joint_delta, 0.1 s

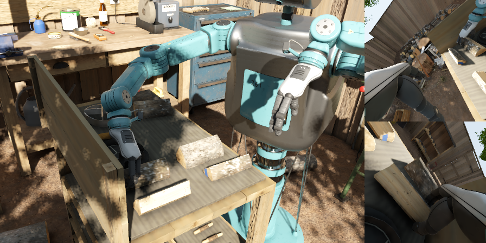R joints 86 26 -84 53 105 -48 -61, 678 -149 42, 26 -4 -97, 30 95 4, 51, tips 15 13 124, 21 79 125, 4 79 125. L joints 129 53 -96 130 80 -84 78, 443 185 253, 0 0 -100, -100 0 0, 96, tips 15 12 123, 21 -106 124, 4 -106 125. Torso joints 284. Base. Camera 1145 427 620, -69 -55 -48, -64 77 2

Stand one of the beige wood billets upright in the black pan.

R541500491492531462500484t501513499i500491500m500494499 L502500501499502499500500 T499 B500500500
